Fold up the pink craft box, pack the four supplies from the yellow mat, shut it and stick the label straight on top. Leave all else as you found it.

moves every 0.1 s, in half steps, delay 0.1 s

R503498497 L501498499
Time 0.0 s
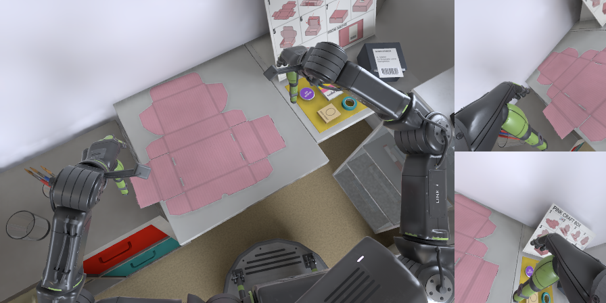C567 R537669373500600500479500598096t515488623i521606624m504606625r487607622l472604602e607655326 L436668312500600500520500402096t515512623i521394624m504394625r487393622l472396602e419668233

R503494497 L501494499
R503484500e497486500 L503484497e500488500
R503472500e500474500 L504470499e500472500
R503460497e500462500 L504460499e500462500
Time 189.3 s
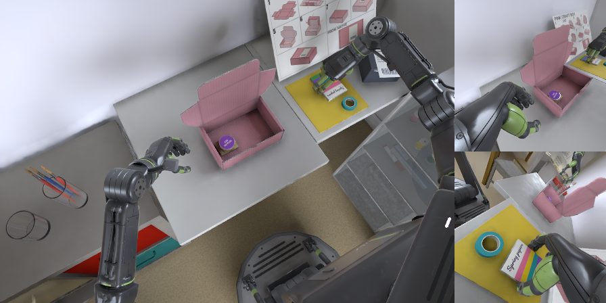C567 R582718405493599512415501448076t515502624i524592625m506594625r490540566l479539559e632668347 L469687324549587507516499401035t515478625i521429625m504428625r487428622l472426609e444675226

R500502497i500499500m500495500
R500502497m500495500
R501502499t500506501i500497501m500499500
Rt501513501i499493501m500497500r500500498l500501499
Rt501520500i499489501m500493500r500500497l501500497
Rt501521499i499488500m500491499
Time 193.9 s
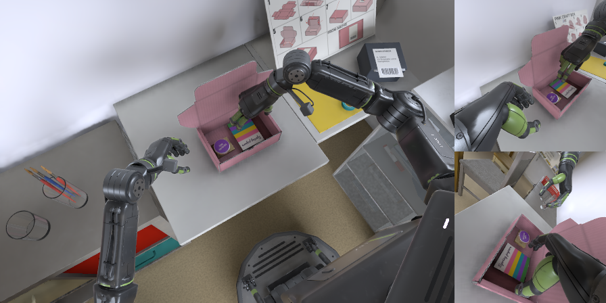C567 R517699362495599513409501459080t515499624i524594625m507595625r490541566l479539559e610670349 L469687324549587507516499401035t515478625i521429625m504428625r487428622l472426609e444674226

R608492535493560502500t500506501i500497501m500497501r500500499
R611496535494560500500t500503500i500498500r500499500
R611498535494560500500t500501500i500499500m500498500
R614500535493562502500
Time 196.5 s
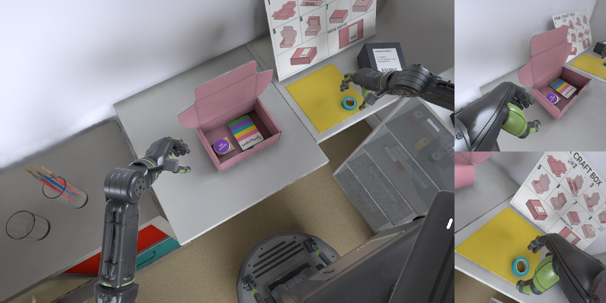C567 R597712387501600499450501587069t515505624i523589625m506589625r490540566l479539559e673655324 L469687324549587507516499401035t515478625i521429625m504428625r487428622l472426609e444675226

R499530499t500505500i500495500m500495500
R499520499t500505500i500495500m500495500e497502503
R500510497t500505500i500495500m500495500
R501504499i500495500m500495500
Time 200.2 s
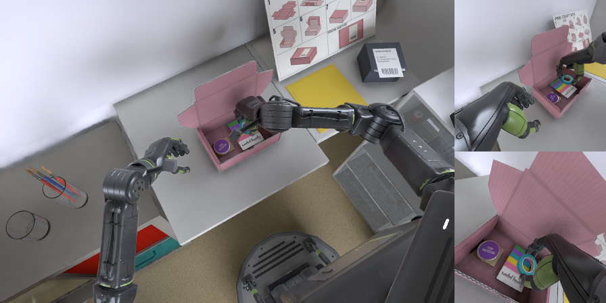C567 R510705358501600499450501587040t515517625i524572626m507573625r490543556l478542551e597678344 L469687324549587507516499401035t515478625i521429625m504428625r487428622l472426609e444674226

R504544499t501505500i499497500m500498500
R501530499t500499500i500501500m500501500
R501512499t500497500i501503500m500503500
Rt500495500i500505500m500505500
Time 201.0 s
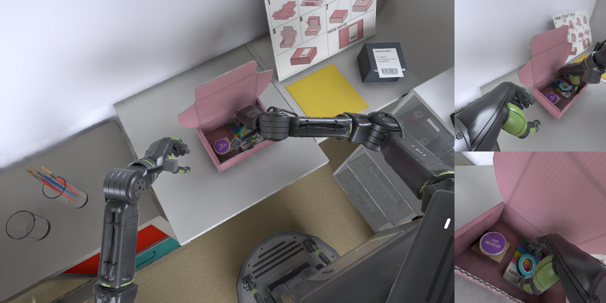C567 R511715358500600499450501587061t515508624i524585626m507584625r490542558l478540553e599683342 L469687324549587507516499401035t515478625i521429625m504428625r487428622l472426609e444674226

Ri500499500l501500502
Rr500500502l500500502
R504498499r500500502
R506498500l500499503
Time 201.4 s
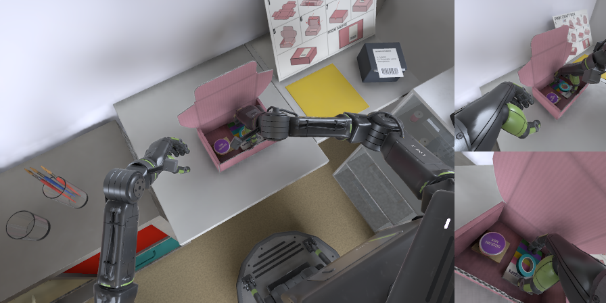C567 R511715358500600499450501587061t515509624i524585626m507585625r490541564l478539558e599683342 L469687324549587507516499401035t515478625i521429625m504428625r487428622l472426609e444674226

Rr500500502
Rl501500501
Rr500499501
Rr500499501
Lt500501500i500498501
Lt500508501i501490502m500494501r500506498l500501500
Lt500520501i501482502m501483502r501519486l503515496
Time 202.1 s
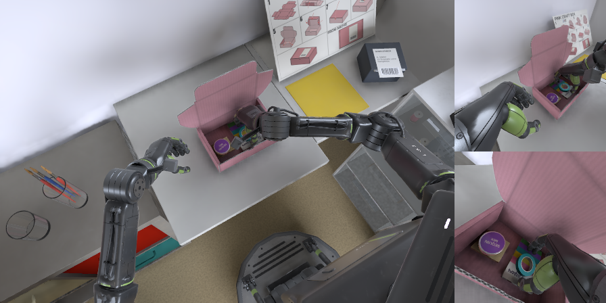C567 R511716358500600499450501587061t515509624i524585626m507585625r490540566l479539559e599683342 L469687324549587507516499401035t515479625i521428625m504428625r487428622l472426609e444674226

Lt500525500i502472499m502473501r502530467l506532481
Lt500525498i502475497m502473500r502526453l506533462
Lt500517497m502481498r502512460l504520457
Lr501502477l501505473
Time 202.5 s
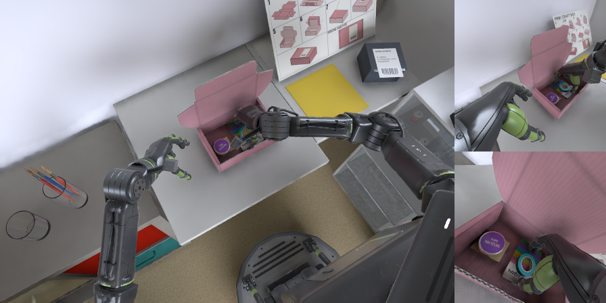C567 R511716358500600499450501587061t515509624i524585626m507585625r490540566l479539559e599683342 L469687324549587507516499401086t515503625i523400626m505403627r489458590l478456591e444674226

Ll500500489
Lm500499500
Lr500500499l500500498
hold
Ll501500498
Lt500498501i500503501m500502500l500499498
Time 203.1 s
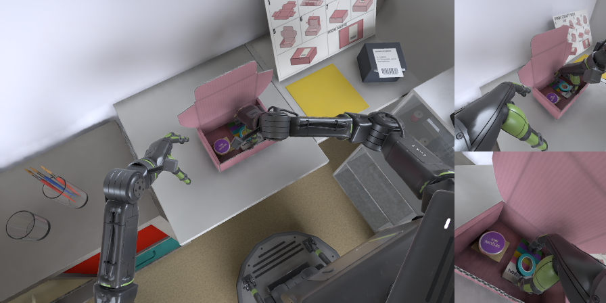C567 R511716358500600499450501587061t515509624i524585626m507585625r490540566l479539559e599683342 L469687324549587507516499401096t515512623i524394624m506394625r490460566l479462562e444674226

R503472500 L490488521503490494500t500488501i500515501m500512500
R503436500t500503500i500498500m500498500e489468517 L473472551507476484500
R506418503t500512500i500489500m500488500 L463464570508468480500t500486501i500511500m500512500
R517420508499500504500 L462464571510468479500t500488500i500510500m500512500
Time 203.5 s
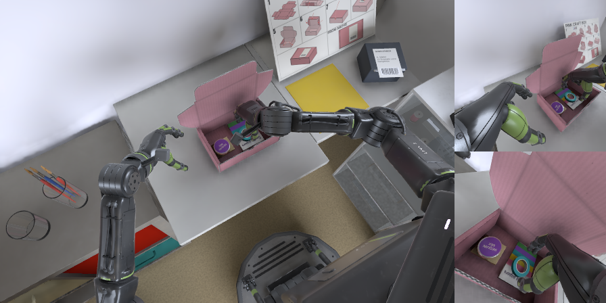C567 R511707358500600499450501587058t515510624i524584626m507584625r490540566l479539559e598680343 L465684332555582516527500404080t515501624i523409626m506404625r490460566l478461560e445675229

R547432523492500514500t500501500i500497500m500496500 L464466569510468479500t500487500i500512500m500512500
R581448542485500524500t500505499i500498499m500498499r500500499 L469468564508470480500t500488500i500511500m500512500
R604458553481500531500t500503500i500496500m500497500r501500500 L481476543505480489500t500489500i500511500m500512500
R613462559481500534500t500503500i500495500r501500500e640498488 L496488516t500490500i500505500m500511500
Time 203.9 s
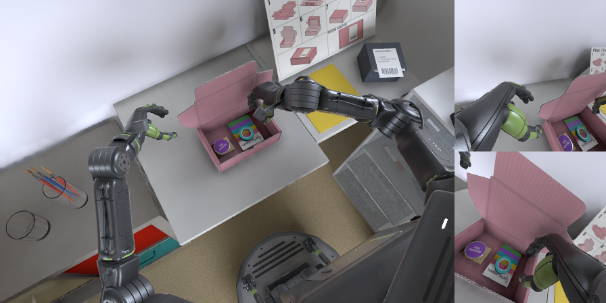C567 R523693365487599491450501587042t515519624i524576625m507575625r490540566l479539559e609676347 L457677347562571533548500412052t515487624i523421626m506419625r490460566l478461560e447675240

R601462559481500534500i500499500m500499500r500500501 Lt500497500i500506500m500505500
R582462559479500536500t500507499i500496499m500496499r499500498l500500499 Lt500498500m500504500
R548464563479500536500t500501500i500499500m500499500r499500500l500500501 Li500502500m500501500
R514464566482502536500t500505499i500496499m500497499r500500499l500500499 Lt500494499i500503499m500504499r500500499l501500499
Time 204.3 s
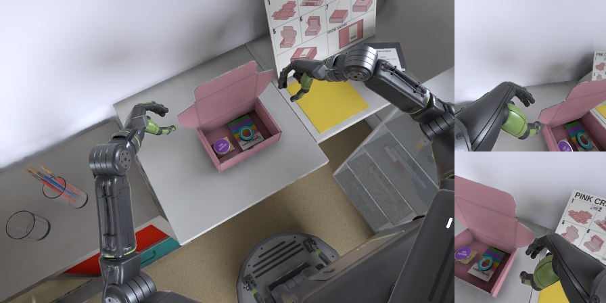C567 R542684380459588475450501586031t515524624i524571625m507570625r490540565l479539559e638675342 L457676348561571535549500413038t515481625i523428626m506427625r490460566l478461560e447675241

R484466568482502536500t500497501i500501501m500501501r500500501l500500501 Lt500499500i500501500m500501500
R464466569481500534500i500501500 L500498500t500498500
R471474547486500526500m500502501 Li500499500
R488488516i500501500 Lr500500501
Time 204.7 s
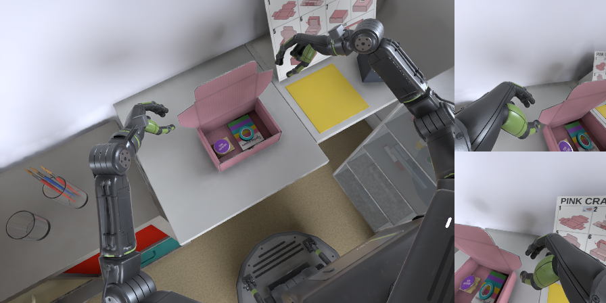C567 R537677393441572465450501586034t515522625i524571625m507571625r490540566l479539560e632676344 L456676348561571535549500413035t515478624i523429626m506429625r490460565l479461559e447675241

R499496499 Ll500500501
hold
hold
hold
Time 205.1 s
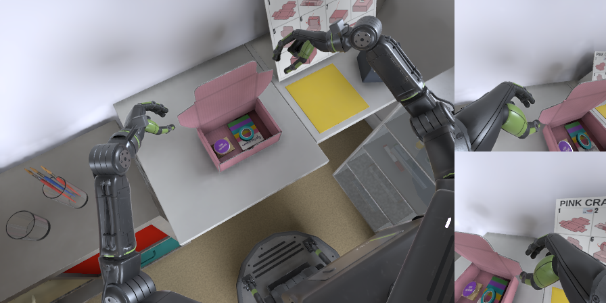C567 R536676394439571465450500587036t515521625i524572625m507572626r490540566l479539560e630676344 L457676348561571535549500413035t515478624i523428625m506428625r490460566l479461560e447675241

hold
R500500497 L500498500
R500500497
hold
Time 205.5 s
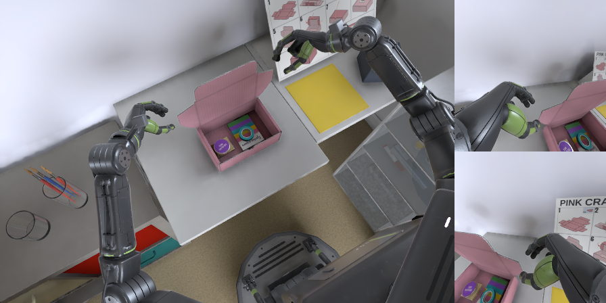C567 R536677394439571465450500587036t515521625i524572625m507572626r490540566l479539560e630676344 L456676348561571535549500413035t515478624i523428625m506428625r490460566l479461560e447675241

hold
R486502489 L516502507
R471506481 L531506514
R466508478 L539506518
R466506478 L537506519
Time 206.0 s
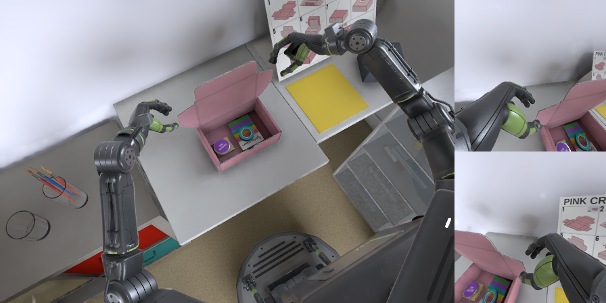C567 R532678391439571465450500587036t515521625i524572625m507572626r490540566l479539560e628678344 L460677351561571535549500413035t515478624i523428625m506428625r490460566l479461560e448676244

R466506478 L536506518
R467506479t500507500i500495500m500494500 L534506514t500495500i500504500m500505500
R480502486 L523502508
R494498494t500507500i500494500 L509500503t500495500i500504500m500505500
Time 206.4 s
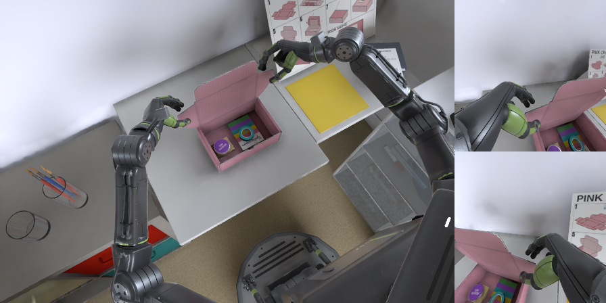C567 R525680388439571465450500587034t515522625i524571626m507571626r490540566l479539560e624679344 L467679354561571535549500413033t515477624i523429625m506429625r490460566l479461560e450678246

Rt500506500i500494500m500494500 Lt500496500i500504500m500505500
Rt500505500i500494500m500494500 Lt500496500i500504500m500505500
Rt499506500i500494500m500494500 Lt500496500i500504500m500505500
Rt499506500i500494500m500494500 Lt500496500i500504500m500505500
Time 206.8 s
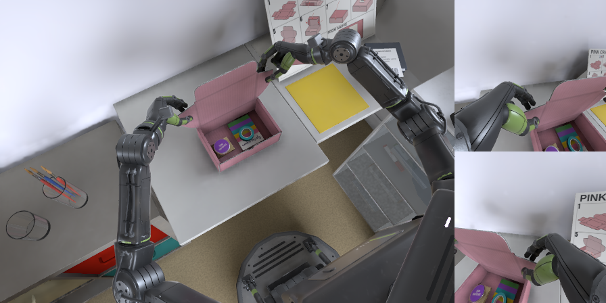C567 R524680387439571465450500587017t516531625i524563626m507563626r490540566l479539560e624679344 L468679355561571535549500413021t515471624i523434625m506436625r490460566l479461560e450678247

Rt500506500i500494500m500494500 Lt500496500i500504500m500505500
Rt500506500i500494500m500494500 Lt500496500i500504500m500505500
Rt500506500i500494500m500494500 Lt500495500i500504500m500505500
Rt500505499m500497499 Lt500495500i500504500m500505500
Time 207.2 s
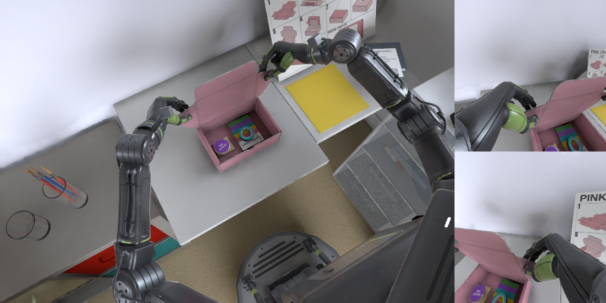C567 R524680387439571465450500587002t515538625i524556626m507555626r490540566l479539560e624679344 L468679355561571535549500413010t515466624i524440625m506443626r490460566l479461560e450678247

Rt501507497i499496498m499496498r500500499l500500499 Lt500495500i500505500m500506500
Rt501513495i498495497m499495497r500500497l501500497 Lt500495500i500505500
Rt502516494i498493497m499493496 Lt500499500i500505500m500501499
Rr500500497 Lt499500500i500505500
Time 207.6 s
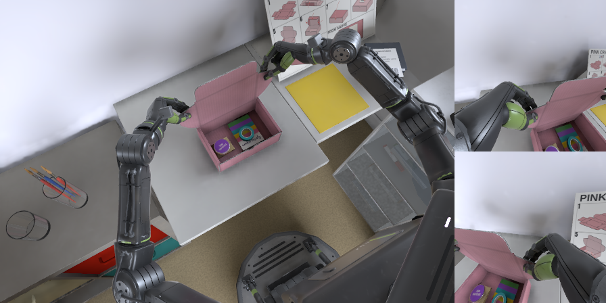C567 R524680387439571465450500587000t515540625i524554625m506554625r490540565l478539559e624679344 L468679355561571535549500413001t516462625i524444625m506447626r490460566l479461560e450678247

Rr500500497l501500497 Lt500494498i500501499m500504498r500500499l500500499
Lt501488496i499503498m499507497r500500497l500500498
Rr500500497 Lt501483494i498504497m499509496l500500497
Rr500500497l500500498 Li498505498r500500497l501500497
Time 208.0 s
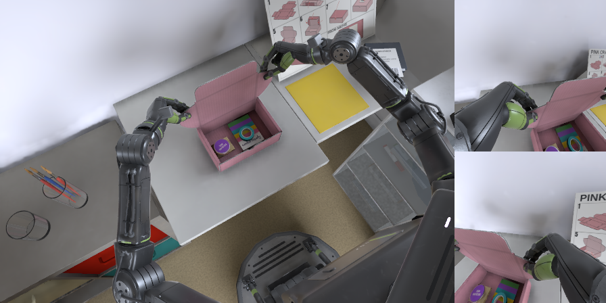C567 R524680387439571465450500587000t515540624i524553626m506554625r490540561l479539555e624679344 L468679355561571535549500413000t516462625i524447625m507447626r490460565l479461559e450678247

Lr500500497
Rr500501497l500500498 Lr500500497l501499498
Lr500500497l500500498
hold
Rt501514495r500501499l500501499 Lr500500497l500500498
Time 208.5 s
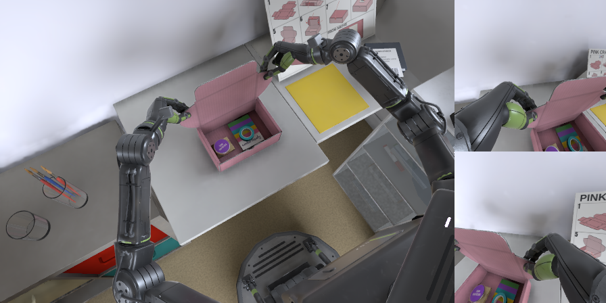C567 R524680387439571465450500587000t515540624i524553626m506554625r490540558l479539552e624679344 L468679355561571535549500413000t515460624i523447625m506447626r490460561l479460555e450678247

R501498496500502500500 L500498497501498499500
R503498494497508500500 L503498494500494497500
R503498491496514501500r499501499l500501499 L506498491500486494500r499499498l500499498
R505498486492524503500 L508500489498476490500
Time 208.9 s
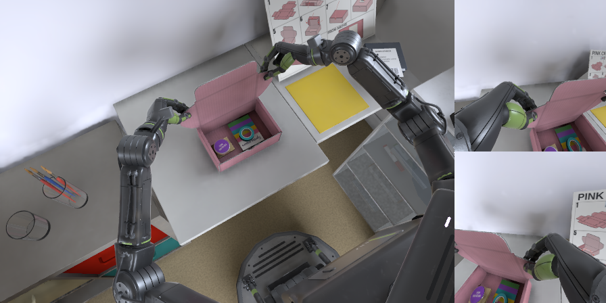C567 R524680387437570466454501589000t515540624i524553625m506554625r490541557l478540552e624680344 L468679355561570537552499415000t515460624i523447625m506447626r491460558l479460553e450678246

R507500481489532503500 L512500484496466487500
R507500479486536503500 L515500484496464487500
R507502479486538503500 L515500484497464486500i500504498m499510496r500498499l500499499
R504502479487538504500 L517500486497462486500e508514500
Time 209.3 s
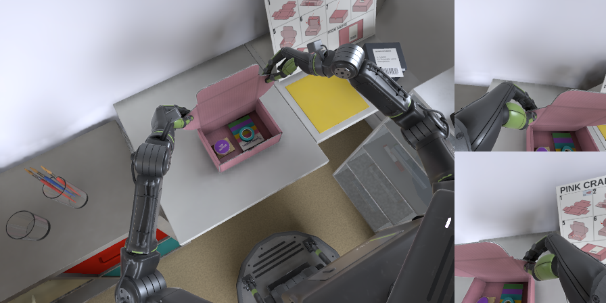C567 R526680384428566479480509598000t513540624i524552625m506555625r490542556l478541551e627683341 L470679352555566552574491433000t514460624i523448624m506446626r490459557l478459552e451682243

R502502477486538506500 L518502487497462486500
R498504476485536505500t504514495i499496498m499490496r500501500l500501500 L522502488497464486500
R495504476486536503500e476514496 L525502491497464486500t505485495i499502500m500511495
R492504473486534503500 L527502492497466486500
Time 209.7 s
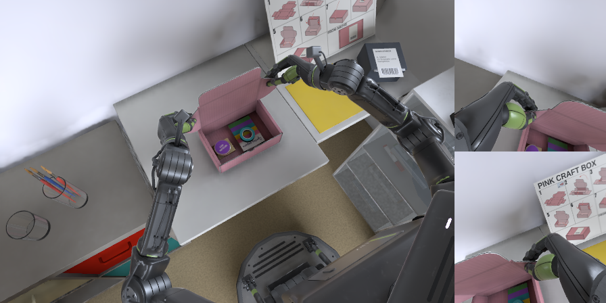C567 R527680381422562495508519598000t513541624i523552625m506556626r490542556l478542551e625687339 L472680349544562565589482457000t513460624i523449624m506445627r490457556l478458551e454686245

R492506473486534503500 L527504495497466486500
R490506473486534503500 L528504497497466486500
R490508473486532503500 L530504495497468486500
R490508473487530504500 L528504494497470486500e526508533
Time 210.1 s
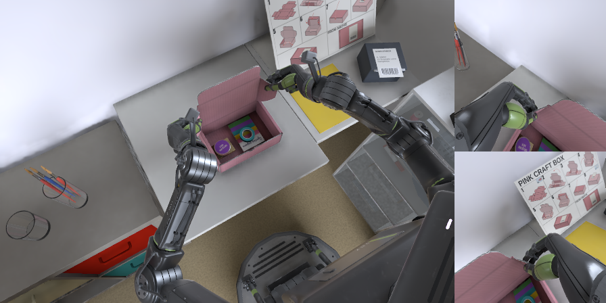C567 R526681377421560508530527592000t514540624i524553625m506555625r490543556l478542551e619689338 L475680348533560573594473479000t515461625i523448625m507446626r490457556l478458551e458688249

R491510472489528503500 L528506494497474489500
R490512470489524503500 L531508494498478490500
R490514468489520503500t505516494m500490496 L532510495498480490500
R488518466489516503500 L534514494496482490500
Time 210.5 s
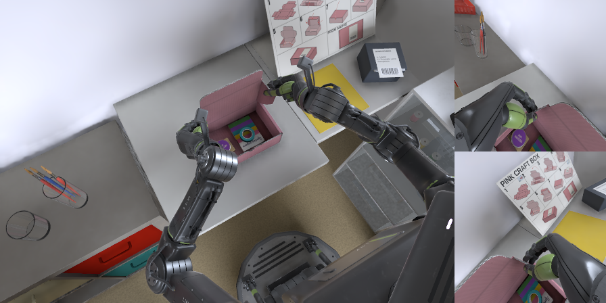C567 R526681373422559522548534581001t513539625i524553625m506557626r490543556l478542551e611692336 L479681346522559578594466499001t514461625i523447625m508444627r490457556l478458551e463690255

R490520468490510502500 L532516492496486493500
R495524468492504500500 L532520490497492497500t505484494m497514494
R497528466494498500500e505514489 L529524487497496500500
R498534468499496501500t507515495 L528528485497496506500
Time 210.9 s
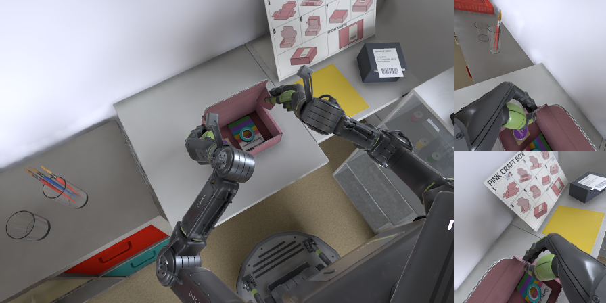C567 R527684369424558528555537575002t512539624i524554625m508558627r490543556l478542551e608695334 L483683343512559580593465512002t513462625i523446625m507444627r490457556l478458551e468693258

R499538469501494501500 L528532485499494510500t507482494
R501540470503492503500t505516495i498493498 L527534484499490513500e511512500
R501542473504492504500 L522536485499488516500e514512500
R500542477504494504500 L518534490502490516500e530530492
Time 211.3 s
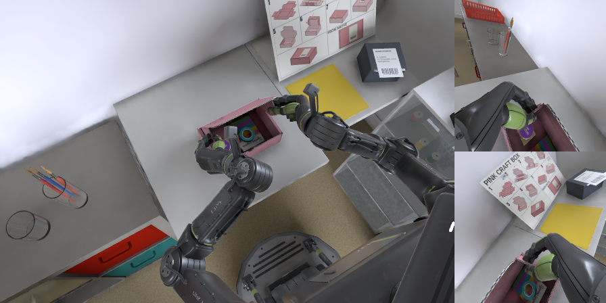C567 R530688364422553531554534577002t510538625i525553625m508558627r490543556l478542551e613699331 L486688339498559581594474521000t513462625i523446625m505446627r490457556l478458551e470695258

R500540480503494503500 L514532488502494513500e544544484
R501534484500494500500t507518494i497495498m498490495 L508526491500498508500e538538481
R498526490499494499500 L504518496500500506500t507484494i499506497e521522484
R499520496500492497500 L500512497e511514486
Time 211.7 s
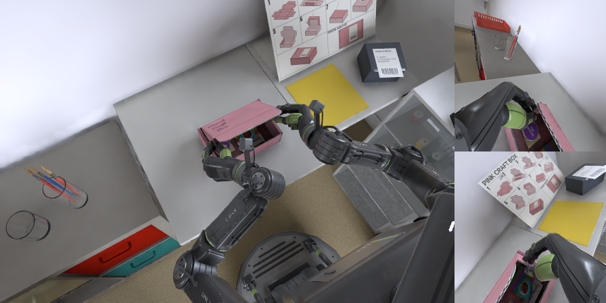C567 R531694361419548534552531579003t509536625i524553625m507556626r490543556l478542551e621702326 L488694336487556582595483526000t514461625i523446625m505447627r490457556l478458551e478703254

R500516497t508520493m499492496 L499508499497504500500e508510489
Le504506493
hold
R499508499
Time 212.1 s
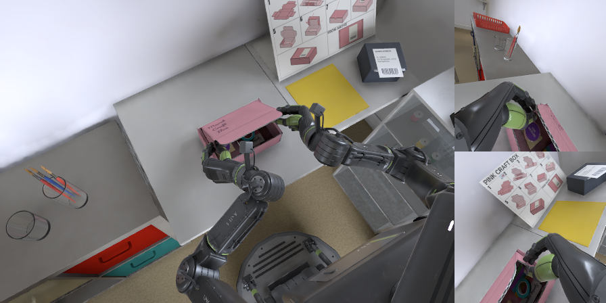C567 R532695361419548533551530581004t511536625i523553625m507556626r490543556l478542551e623702325 L487694335488556582595484525000t515461625i524447624m505447627r490457556l478458551e479705252

hold
R500500500500500500500
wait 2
Li499504499m500511494
R500498500500500500500m499493497
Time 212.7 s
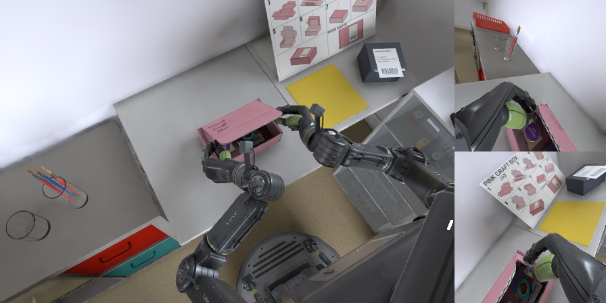C567 R532694361419548534552530580003t511536625i523553625m507556626r490543556l478542551e622703325 L487694335488556582595484525000t515461625i524447624m505447627r490457556l478458551e479705252

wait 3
Rt506518494m499493498
Rt503509498i499497499m500497499
Rt500499500i500501500m500501500
Rt500498500i500503500m500503500
Rt500496500i500504500m500505500
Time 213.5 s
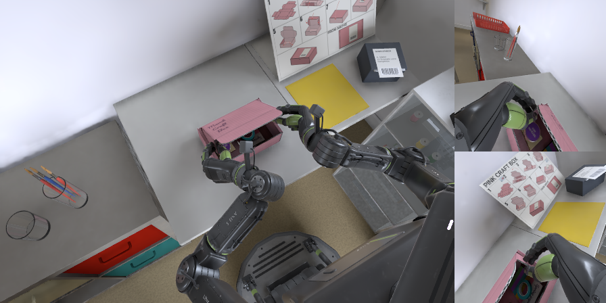C567 R532694361419547536552529580004t511536625i523554625m507556626r490543556l478542551e622703325 L487694335488556582595484525000t515461625i524447625m506447627r490457556l478458551e479705252

Rt502490499i501512500m500511499r500499502l501499502
Rt503482499i500521500m500516499r500497504l500499503 Lm499512493
Rt503487499i500516500r500498506l501498505
Rt502493500r500499504l500499503
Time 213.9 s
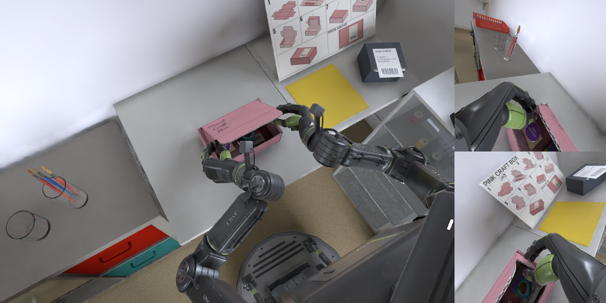C567 R532694361419548535552530580025t512526624i524565625m507567625r490541558l478541553e622703325 L487694335488556582595484525000t515461625i524447625m506447627r490457556l478458551e479705252

Rt502499500l501498504
Rr500500502
R500500497499498499500r500500502l501499503
R499504496494496497500r500500502
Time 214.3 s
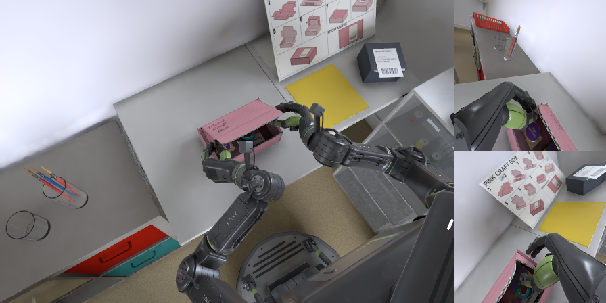C567 R531694361419548534552530580040t515519624i524574625m507575625r490540563l479539558e622703325 L487694335488556582595484525000t515461625i524447625m507447626r490457556l478458551e479705252

R499502496491496497500r500500502
R500496497494500497500r500500502l500500501
R500492497496502499500
R500494497
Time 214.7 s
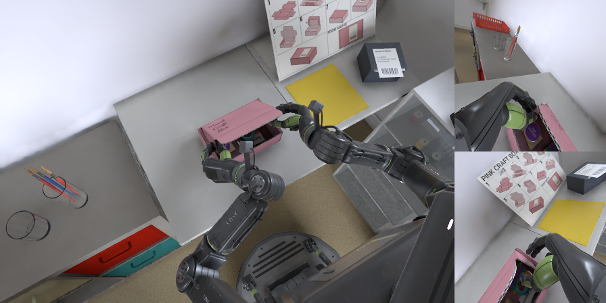C567 R531695361420551531551532580040t515519624i524574625m507575625r490540565l479539559e622702326 L487694335488556582595484525000t515461625i524447625m507447626r490457556l478458551e479705252

R500494497
R501494493
R508492486500496500500
R518492476500490500500
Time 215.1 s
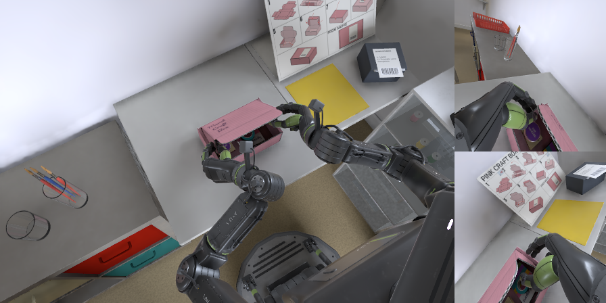C567 R532694360420551530551533579040t515519624i524574625m507575625r490540566l478539560e621702326 L487694335488556582595484525000t515461625i524447625m507447626r490457556l478458551e479705252

R525494471500480500500
R529494470500472500500e569482500
R538494484500464500500e595464503
R547492503500456500500e620442499
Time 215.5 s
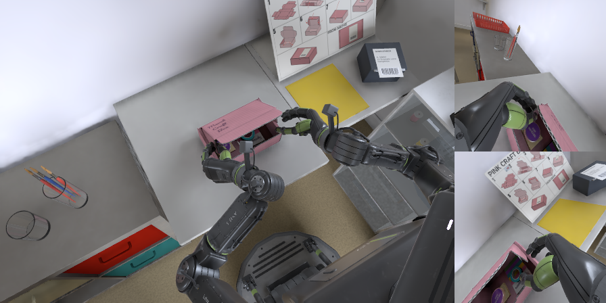C567 R537693353416551516537533587040t515519624i524574625m507575625r490540566l478539560e630701325 L487694335488556582596484525000t515461625i524447625m507447626r490457556l478458551e479705252

R550488520499450499500e627416501
R552480533500448497500t500498500i500502500m500502500 Lt507483494
R540458539506452491500t500486500i500514500m500514500
R519432538512458481500t500480500i500520500m500519500
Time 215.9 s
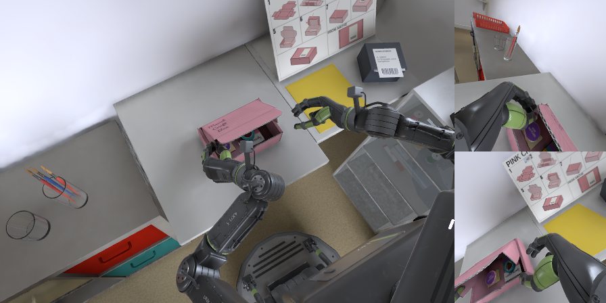C567 R548690358417554485504532595042t515518624i524575625m507576625r490540566l478539560e656684326 L488694336488556582596484525000t516461625i524447625m507447626r490457556l478458551e479704252

R491416533518466476500t500483500
R465414525521470473500i500508500
R438424515522474471500
R415440507522476471500
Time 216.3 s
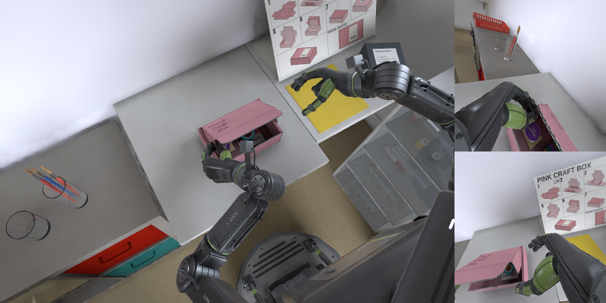C567 R545673364434570474484520597079t515499624i524594625m507594625r490540566l478539560e650672337 L488694336488556582595484525000t516461625i524447625m507447626r490457556l478458551e479704252

R402454498519480474500
R397466489517484480500
R396480478514488486500
R400494465510492490500
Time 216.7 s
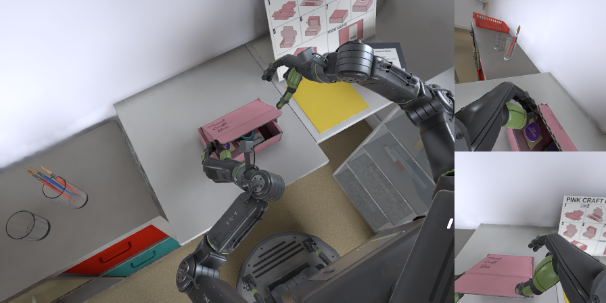C567 R524665363451584476472511595080t515499624i524594625m507594625r490540566l478539560e622665350 L488694336488556582595484525000t516461625i524447625m507447626r490457556l478458551e479704252

R406506456
R410514452e419496494 L500502500
R426520453501500501500
R448522461
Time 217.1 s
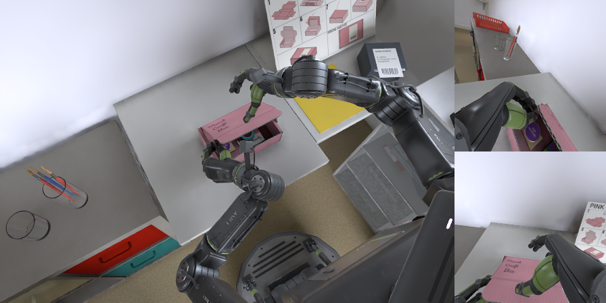C567 R504667354455587478470509595080t515499624i524594625m507594625r490540566l478539560e600663351 L487694336488556582596484525000t516461625i524447625m507447626r490457556l478458551e479704252

R470528468
R488530475
R498522482
hold
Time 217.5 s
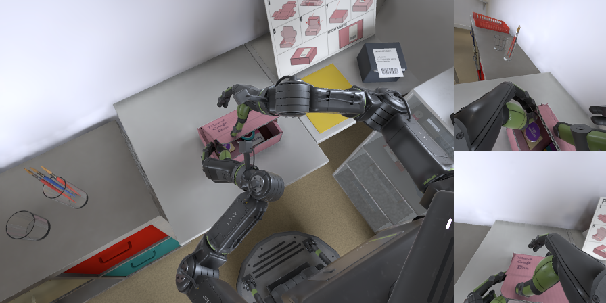C567 R498673347455586478470509595080t515499624i524594625m507594625r490540566l478539560e594666348 L487694335489556582596484525000t516461625i524447625m507447626r490457556l478458551e479704252

R500502497
hold
R501500499 Lt506484494i499503499
Lt503492498i499501500m499506497
Lt500501500i500499500m500499500
Lt500502500i500498500m500498500
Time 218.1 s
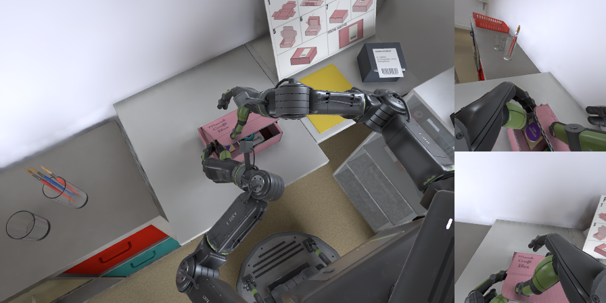C567 R498674347455586478470509595079t516500624i524594625m507594625r490540566l478539560e594667348 L487695335489556582596484525000t515462625i524447625m506447626r490457556l478458551e479705252

Rt499499500 Lt501504500i501496500m500496500
Lt501511499i501488500m500487499r500501502l500501502
Lt500519499i500478500m500477498r500501504l500501503
Lt500515500i500484501m500483499r500503505l501502506
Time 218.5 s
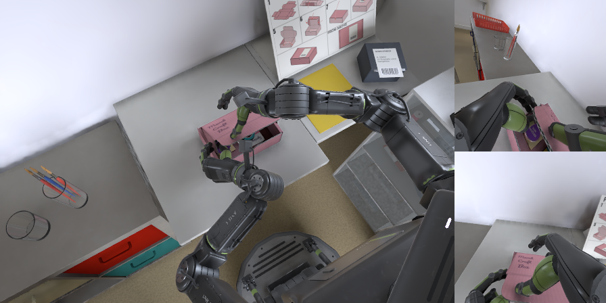C567 R498674347455586478470509595080t516499624i524594625m507594625r490540566l478539560e594667348 L487695336489557582596483525015t516468625i524439625m506438626r490458557l478459552e479705252

Lt499509500r500501506l500501504
Lm500499500r500500504l500500503
Lm500501500r500499503l500500502
Lr500500502
